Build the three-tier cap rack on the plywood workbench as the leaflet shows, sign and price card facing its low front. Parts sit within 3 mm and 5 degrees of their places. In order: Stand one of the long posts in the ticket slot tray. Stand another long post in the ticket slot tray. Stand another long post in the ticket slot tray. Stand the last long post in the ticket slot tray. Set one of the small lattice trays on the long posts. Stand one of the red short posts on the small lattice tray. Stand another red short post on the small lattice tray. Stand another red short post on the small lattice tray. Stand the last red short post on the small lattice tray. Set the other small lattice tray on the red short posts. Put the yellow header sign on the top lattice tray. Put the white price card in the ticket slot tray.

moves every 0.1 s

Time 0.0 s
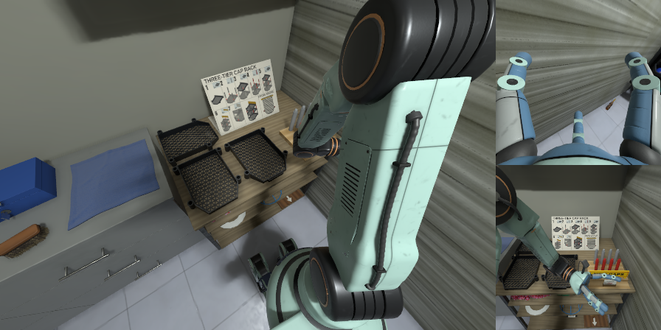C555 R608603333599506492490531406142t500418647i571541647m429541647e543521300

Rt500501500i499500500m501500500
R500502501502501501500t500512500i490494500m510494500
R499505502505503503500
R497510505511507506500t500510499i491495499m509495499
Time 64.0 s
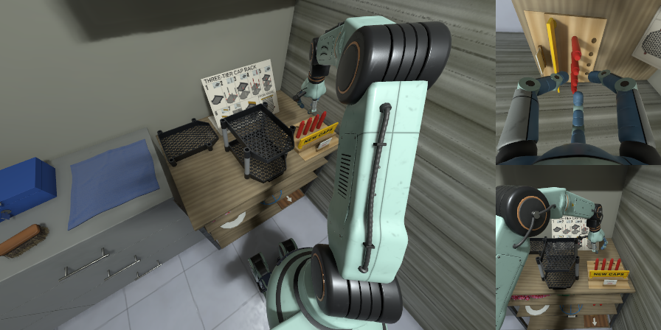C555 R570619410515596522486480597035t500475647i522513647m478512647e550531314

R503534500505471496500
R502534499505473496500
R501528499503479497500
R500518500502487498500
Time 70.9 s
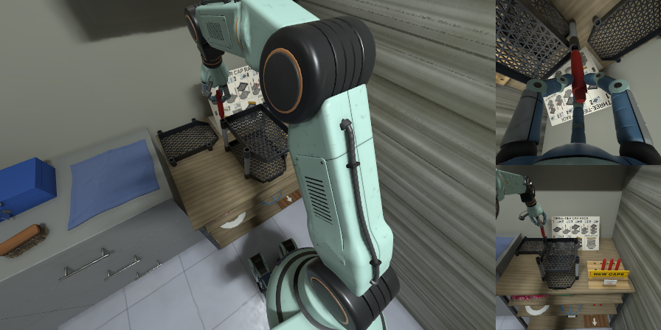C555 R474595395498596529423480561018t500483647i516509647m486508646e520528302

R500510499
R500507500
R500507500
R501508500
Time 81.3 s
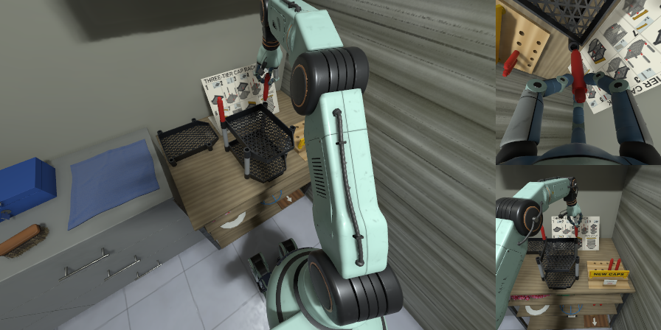C555 R523595426504596529439480577018t500483646i516509647m486508646e535541322

R502505496
R501505496
R500505499
R500506500
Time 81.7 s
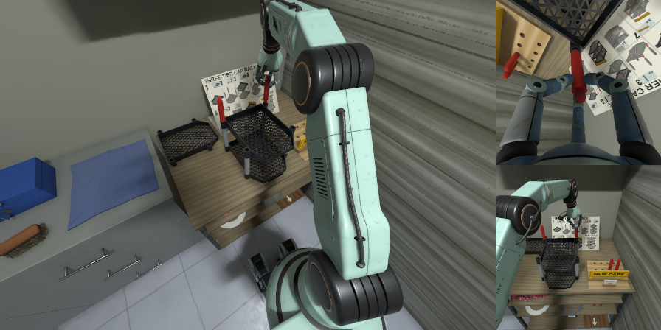C555 R523597425504596529439480577018t500483646i516509647m486508646e535540321

R500507500
R501507500
R501507500
R500507500t501509496m508495495
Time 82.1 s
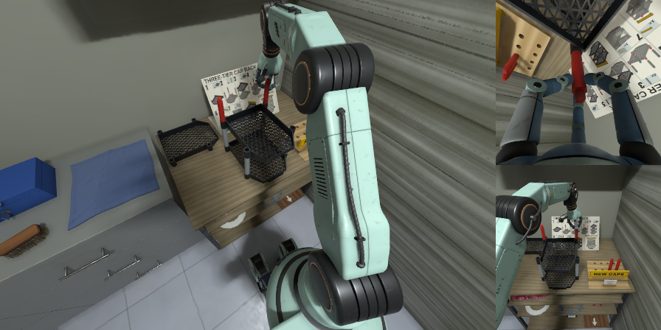C555 R523600425504596529439480577018t500483647i516509647m486508646e535540320

R500507500
R500505500
hold
hold
Rt501507497i491494495m506497497
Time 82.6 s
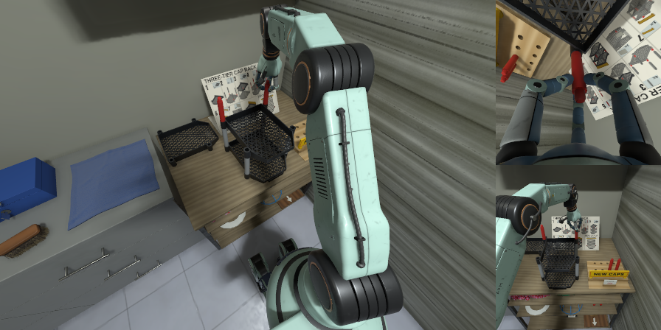C555 R523602425504596529439480577018t500483647i516509647m486508646e535540321

Rt500502499i497498498m502499499
Rt500499500i501500500m499500500
Rt500497500i503501500m498501500
Rt500496500i503501500m497502500
hold
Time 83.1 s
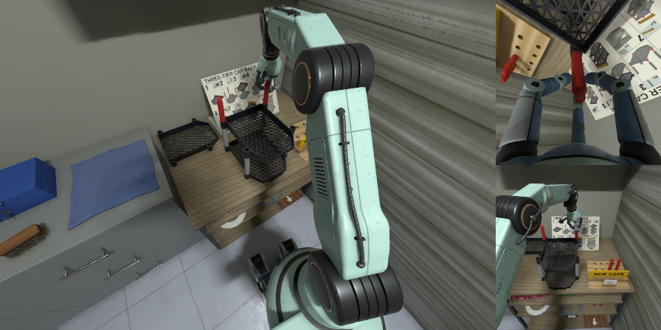C555 R523602425504596529439480577024t500480647i518510647m483509646e535540321

hold
hold
Rm499501501
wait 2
R500493500t500497500i503502500m497502500
R500485500
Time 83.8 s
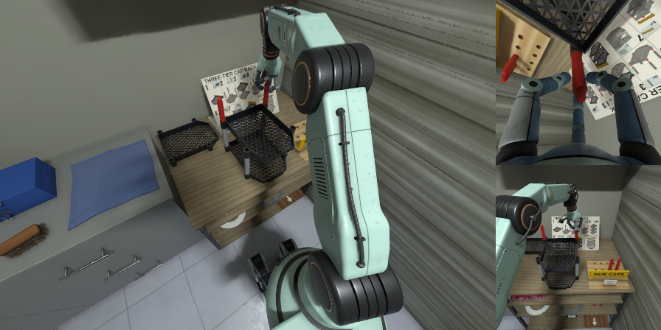C555 R523601425504596529439480577029t500477647i520511647m480511647e535540320

R500476500
R502470500t500499500
R513472499
R526479499501501500500
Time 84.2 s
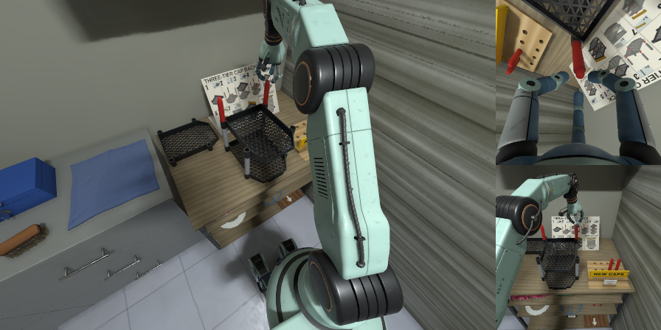C555 R524591425504596529439479577034t500475647i522513647m478513647e536540321

R539490499501502500500
R547501498501502499500
R549513498502502499500
R546522498502502500500
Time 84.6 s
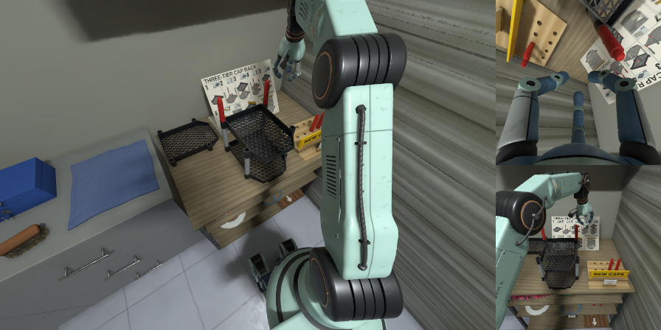C555 R544589424506595531441478578034t500475647i522513647m478513647e543535317

R543530499502503500500
R540533500502503499500
R539535499501502499500
R539535499501502499500
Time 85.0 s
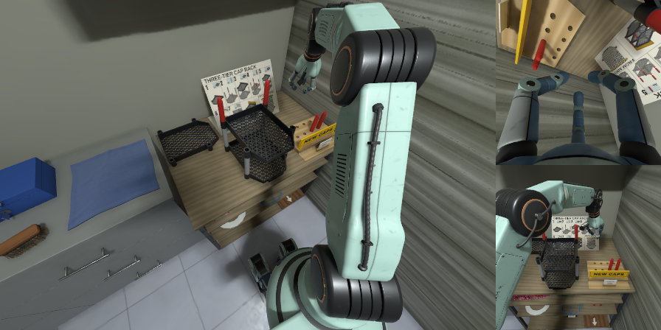C555 R562603423507594533444477579034t500475647i522513647m478513647e550533316

R539534500501503499500
R540533500501503500500
R542532500500503500500
R542531500
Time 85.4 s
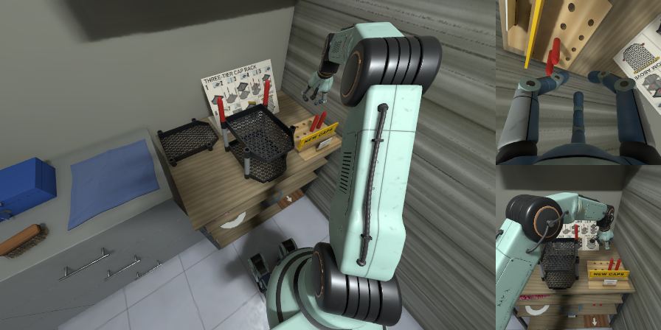C555 R578616423508594534447476581034t500475647i522513647m478513647e557537320

R536533501501502499500
R527534501501502499500
R516528500
R506518500
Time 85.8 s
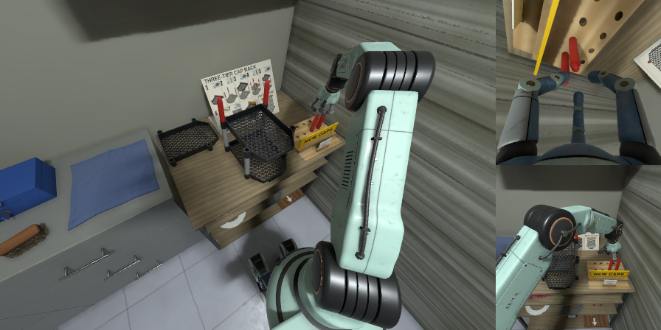C555 R592631423510594533449476582034t500475647i522513647m478513647e562543323

R501509499
R500503500
R500500500
hold
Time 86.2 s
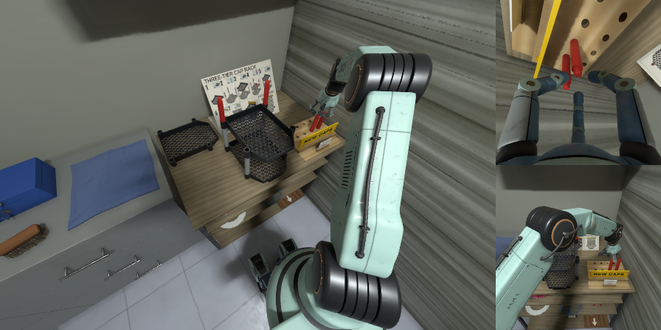C555 R593634423510594534449476582034t500475647i522513647m478513647e563544324

hold
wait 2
R501506502
R501513504
R501523505500501500500
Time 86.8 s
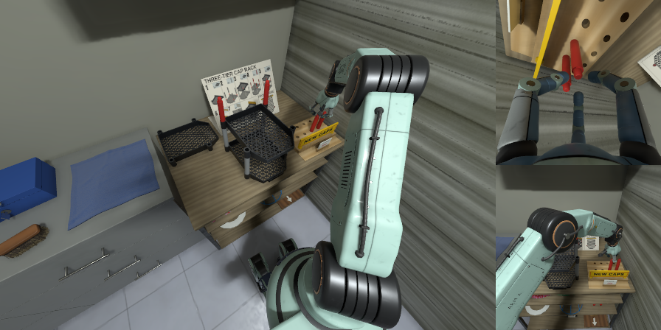C555 R593635424510594534449476582034t500475647i522513647m478513647e563545325

R501528504t500501500i499499500m501499500
R501524502t500505498i495497498m505497498
R500517500t500501500i499500500m500499500
R500509499t500503499i496498499m504498499
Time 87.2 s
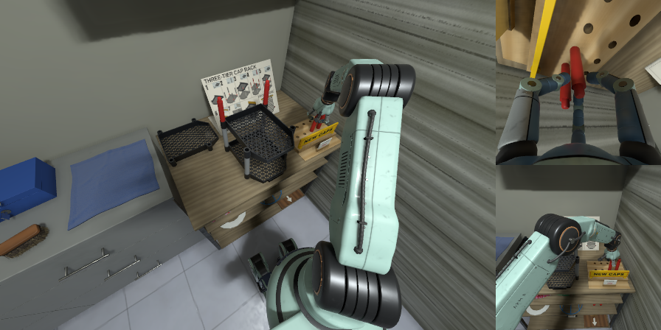C555 R593645425510594533449476583029t500478646i520511646m481511646e564550328

Rt500499501i501501501m499501501
R500500500
Rt500503501i497498501m503498501
Rt500505500
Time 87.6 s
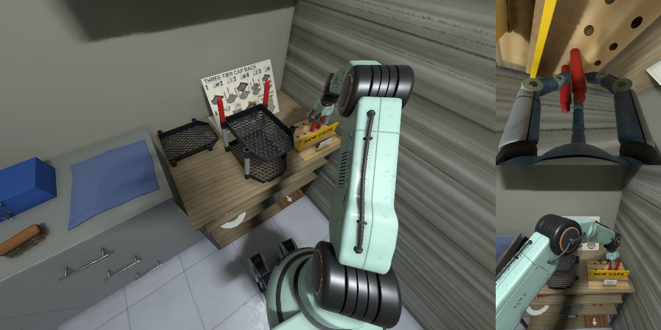C555 R593647425510594534449476583028t500478647i519511647m481511647e564550329

Rt500505500i495497500m505497500
Rt500506500i495497500m505497500
Rt500501500i499499500m505497500
Rt500503498i495497497m505497497
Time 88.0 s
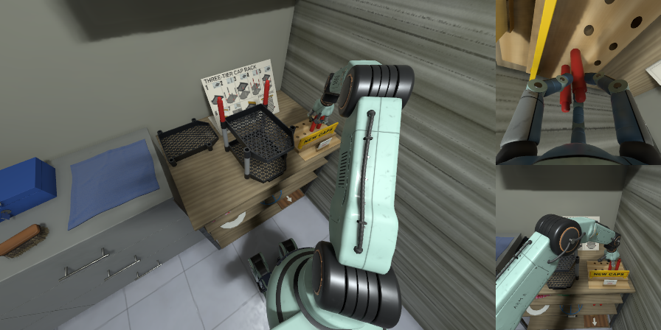C555 R593647425510594534449476583021t500482648i517510648m485509648e564550329

Rt500507496i491494494m508495494
Rm508496495
Ri491495496m507496496
Ri492495496
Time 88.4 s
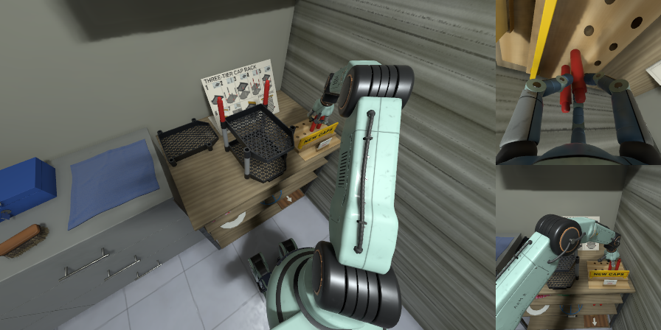C555 R593647425510594533449476583019t500482646i516509647m485508646e564550329

hold
hold
R500493500
R499484500
R498474499
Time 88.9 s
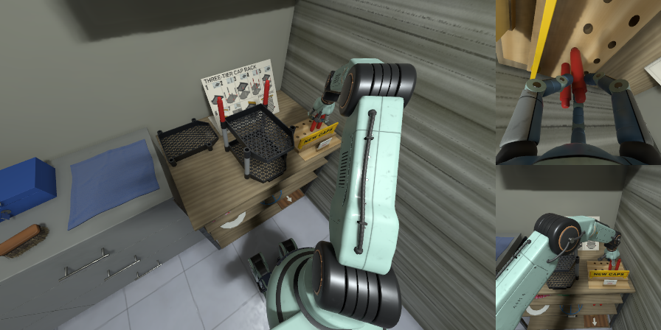C555 R593644425510594533449476583019t500482646i516509647m485508646e563549328

R495466496500499500500
R486461490500498501500
R477460483499498501500
R472460479499497500500
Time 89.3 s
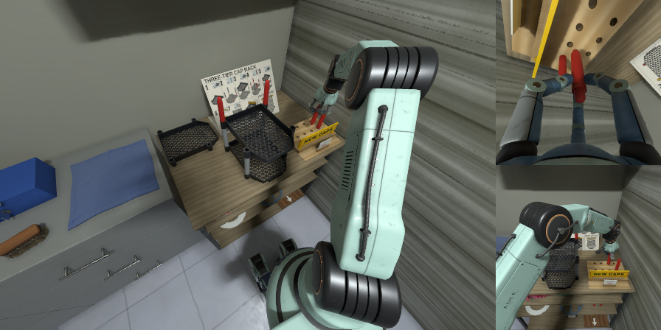C555 R587628421509594534448476582019t500482646i516509647m486508646e560539321

R469461478499497500500
R469463477499497500500t500508496i490493495m508496496
R468464476498496500500i489492495m509495496
R468466474498496500500t500509496i489492494m510495495
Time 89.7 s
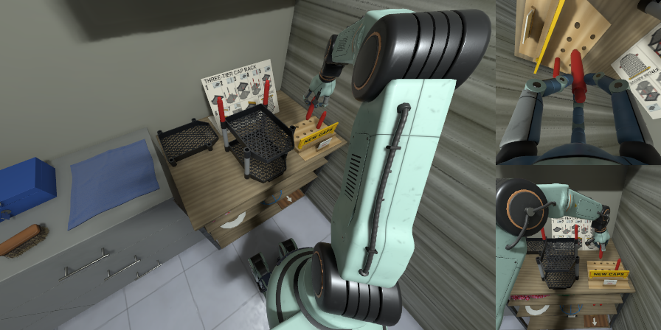C555 R574611411508594533443477579018t500482646i516509647m486508646e552526308

R467468474498496501500
R467469472499496501500
R466471471499496500500m509495496
R465474470498495500500
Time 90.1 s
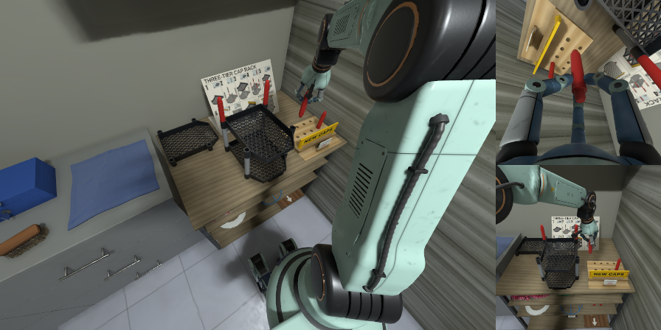C555 R559598399506594533439477576018t500482646i516509647m486508646e547517294

R464475468498495501500
R463478467499496501500
R463482466499496500500
R462486466499495500500
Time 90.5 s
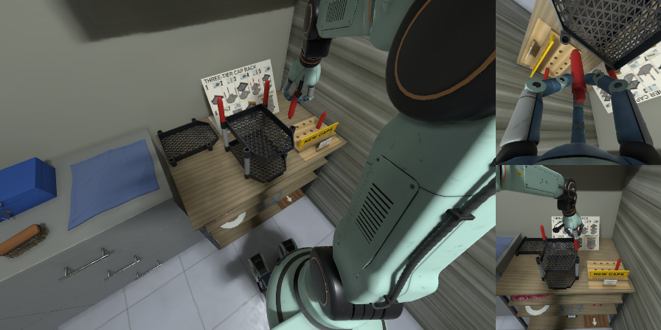C555 R543588385503595532434478572018t500482646i516509647m486508646e543511279

R461489466498495501500
R461492466498496501500
R460495467499496500500
R458498467499496500500
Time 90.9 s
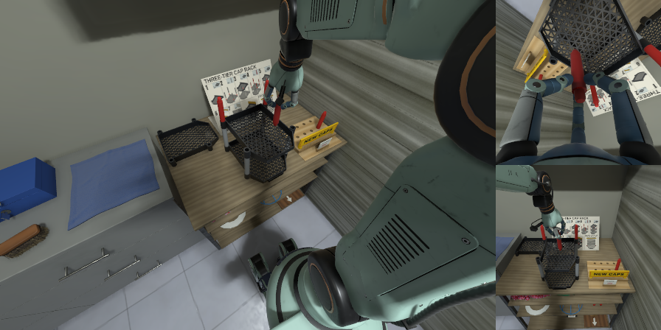C555 R525585370502595531429479568018t500482646i516509647m486508646e543507267

R459502468499497501500
R459507469499497501500
R461512471499497501500
R469517477499497501500
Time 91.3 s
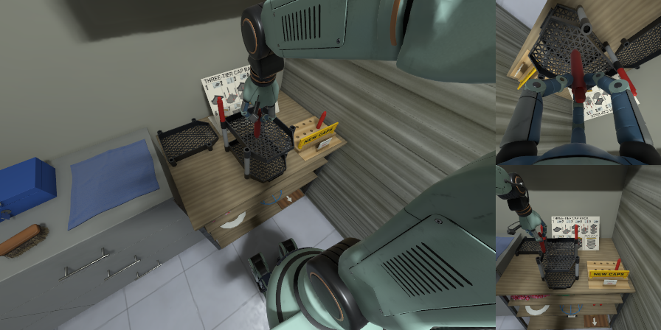C555 R509586358500595530427479565018t500482646i516509647m486508646e545507261

R480518486
R489516493
R495512497499499500500
R499507499
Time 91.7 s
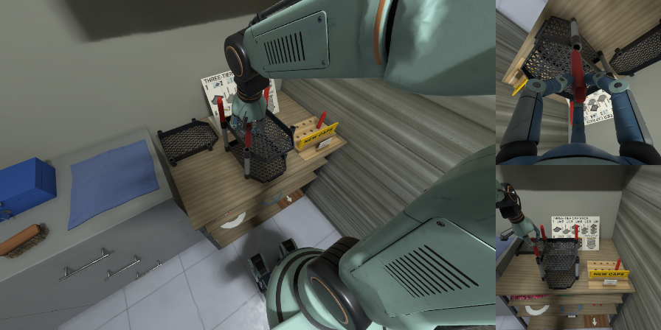C555 R501593352499595530426480564018t500482646i516509647m486508646e545507262

hold
hold
Ri489491494
hold
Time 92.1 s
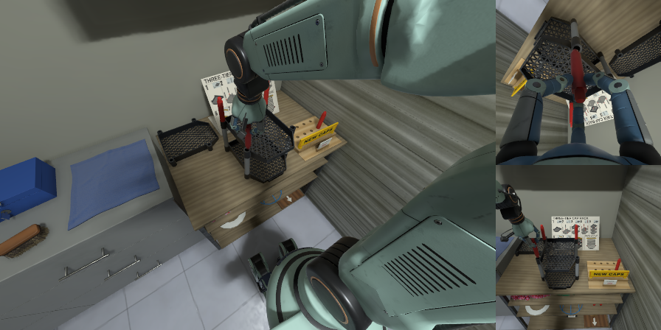C555 R501595352499596529425480563018t500482646i516509647m486508646e544507263

hold
hold
R498502501
R497504502
R498505501
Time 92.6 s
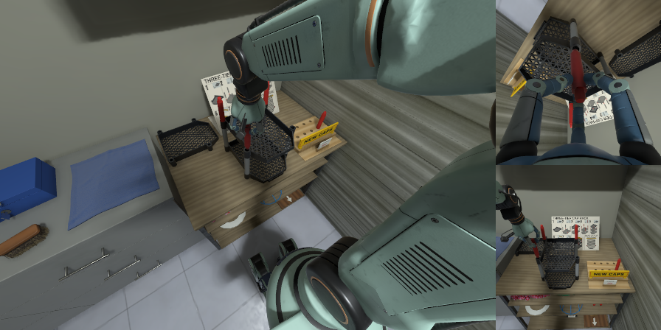C555 R501595353499596529425480563018t500482646i516509647m486508646e544507263

R499505500
R500506500
R500507500
R500507500
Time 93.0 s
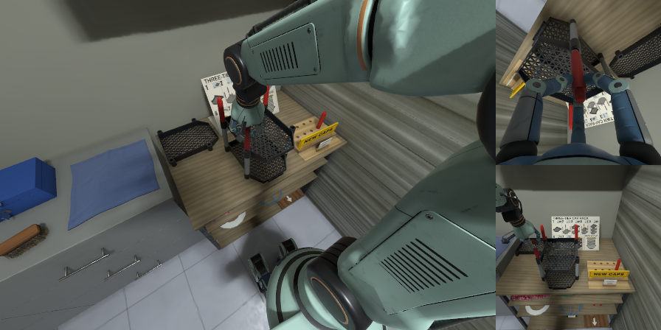C555 R500598353499596529425480563018t500482646i516509647m486508646e543507264

R500507500
R500507500
R500507500
hold
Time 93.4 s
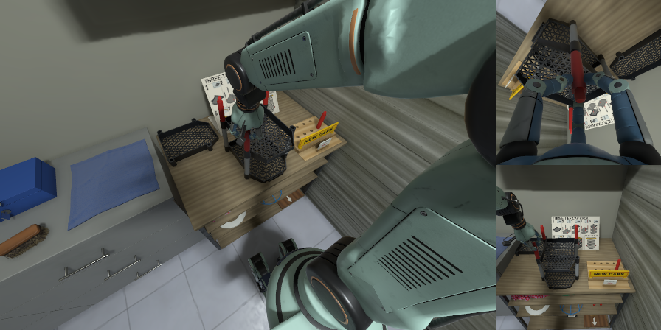C555 R500601353499596529425480563018t500482646i516509647m486508646e543507265

Rm508496497
R500500500
hold
Rt500507497i491493495m506497497
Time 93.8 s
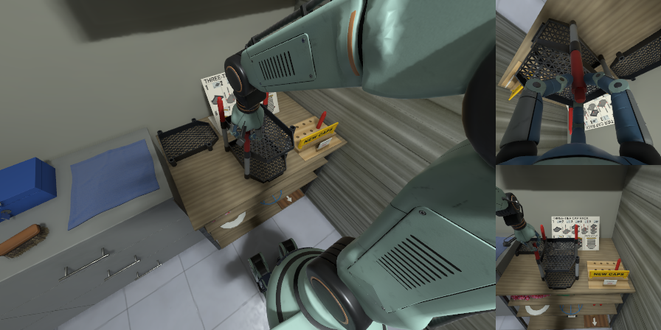C555 R500602353499596529425480563019t500482646i516509647m486508646e543507265

Rt500502499i497498499m502499499
Rt500499500i501501500m499501500
Rt500497500i503502500m497502500
Rt500497500i503502500m497502500
Ri502501500
Rm498501500
